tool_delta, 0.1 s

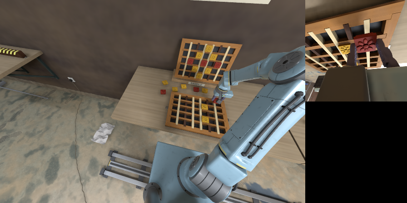R 435 575 439, 1 100 1, 98 -1 -22, 43. Base. Camera 657, 0 81 59, 100 0 0

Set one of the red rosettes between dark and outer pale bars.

R449490503501499501491 B500500500
